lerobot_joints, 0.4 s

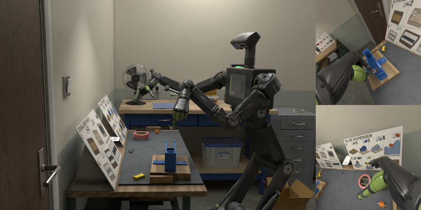R joints 44 55 -16 77 86 -69 42, 585 -374 265, 13 79 -59, 92 -32 -22, 96, tips 15 -12 123, 21 106 124, 4 106 125, -13 107 122, -28 104 102. L joints 50 7 -26 89 -16 -115 72, 592 202 211, 18 -1 -98, -48 -87 -8, 0, tips 15 -40 124, 17 -54 126, 6 -44 67, -10 -42 59, -22 -40 54. Torso joints 472. Base. Camera 1137 1533 556, -32 -93 -17, -95 32 2
{"right_j1.pos": 43.6, "right_j2.pos": 55.4, "right_j3.pos": -16.1, "right_j4.pos": 77.3, "right_j5.pos": 86.0, "right_j6.pos": -69.0, "right_j7.pos": 41.7, "right_grip.pos": 100, "right_thumb_x.pos": 15.0, "right_thumb_y.pos": -12.0, "right_thumb_z.pos": 123.1, "right_index_x.pos": 21.1, "right_index_y.pos": 105.7, "right_index_z.pos": 124.2, "right_middle_x.pos": 4.0, "right_middle_y.pos": 106.2, "right_middle_z.pos": 125.3, "right_ring_x.pos": -12.5, "right_ring_y.pos": 106.7, "right_ring_z.pos": 121.6, "right_little_x.pos": -28.1, "right_little_y.pos": 104.4, "right_little_z.pos": 102.2, "left_j1.pos": 49.5, "left_j2.pos": 6.6, "left_j3.pos": -26.2, "left_j4.pos": 89.4, "left_j5.pos": -16.3, "left_j6.pos": -115.4, "left_j7.pos": 71.5, "left_grip.pos": 0, "left_thumb_x.pos": 15.2, "left_thumb_y.pos": -40.4, "left_thumb_z.pos": 124.1, "left_index_x.pos": 16.5, "left_index_y.pos": -54.4, "left_index_z.pos": 125.5, "left_middle_x.pos": 6.2, "left_middle_y.pos": -43.7, "left_middle_z.pos": 66.6, "left_ring_x.pos": -9.7, "left_ring_y.pos": -41.7, "left_ring_z.pos": 59.2, "left_little_x.pos": -21.6, "left_little_y.pos": -40.2, "left_little_z.pos": 53.9, "t1.pos": 471.9, "forward.pos": 0.0, "left.pos": 0.0, "turn_left.pos": 0.0}

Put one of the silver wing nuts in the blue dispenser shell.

{"right_j1.pos": 43.6, "right_j2.pos": 55.4, "right_j3.pos": -16.1, "right_j4.pos": 77.2, "right_j5.pos": 86.0, "right_j6.pos": -69.0, "right_j7.pos": 41.6, "right_grip.pos": 100, "right_thumb_x.pos": 14.9, "right_thumb_y.pos": -11.9, "right_thumb_z.pos": 123.1, "right_index_x.pos": 21.1, "right_index_y.pos": 105.6, "right_index_z.pos": 124.3, "right_middle_x.pos": 3.9, "right_middle_y.pos": 106.2, "right_middle_z.pos": 125.3, "right_ring_x.pos": -12.6, "right_ring_y.pos": 106.7, "right_ring_z.pos": 121.6, "right_little_x.pos": -28.2, "right_little_y.pos": 104.3, "right_little_z.pos": 102.2, "left_j1.pos": 40.0, "left_j2.pos": 15.4, "left_j3.pos": -21.1, "left_j4.pos": 105.1, "left_j5.pos": -4.9, "left_j6.pos": -109.7, "left_j7.pos": 58.7, "left_grip.pos": 0, "left_thumb_x.pos": 16.0, "left_thumb_y.pos": -46.8, "left_thumb_z.pos": 122.2, "left_index_x.pos": 17.1, "left_index_y.pos": -48.1, "left_index_z.pos": 124.0, "left_middle_x.pos": 6.1, "left_middle_y.pos": -43.6, "left_middle_z.pos": 66.9, "left_ring_x.pos": -9.8, "left_ring_y.pos": -41.2, "left_ring_z.pos": 59.9, "left_little_x.pos": -21.3, "left_little_y.pos": -40.2, "left_little_z.pos": 53.9, "t1.pos": 472.0, "forward.pos": -0.1, "left.pos": 0.1, "turn_left.pos": 0.0}
